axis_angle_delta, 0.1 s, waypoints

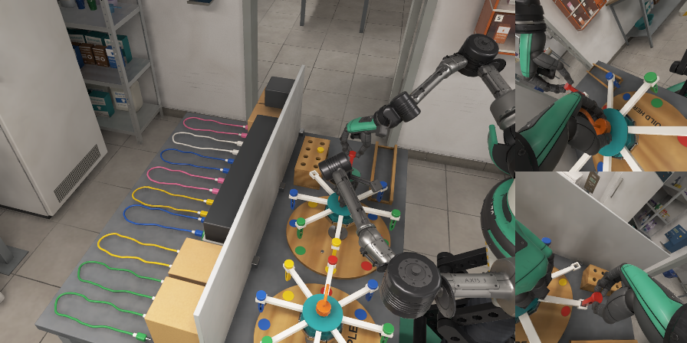R 461 -201 209, 3 1 -100, 95 -30 2, 15, tips 15 30 124, 24 61 125, 7 60 125, -10 43 56, -22 42 51. L 454 -55 156, 2 1 -100, 27 96 1, 23, tips 15 -25 124, 20 -62 125, 4 -63 125, -12 -57 122, -28 -60 109. Base. Camera 451 790 1023, 22 -70 -68, -96 -29 -1

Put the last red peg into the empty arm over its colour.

right position: 0.1 -0.2 -0.8; rotation: 0.04 0.98 -0.18 0.1; gripper: 0.0; thumb: 0.1 2.4 -0.9; index: -0.2 -1.3 -0.5; middle: -0.1 -1.2 -0.5; ring: 0.0 -0.1 0.0; little: 0.1 -0.1 0.0
left position: 0.1 0.2 -1.3; rotation: 0.79 0.60 0.13 0.9; gripper: 0.9; thumb: 0.4 -3.8 -1.6; index: 0.0 2.1 -0.8; middle: 0.1 1.1 -0.4; ring: 0.0 0.0 0.0; little: 0.0 0.0 0.0
base: 0.0 0.0 0.0
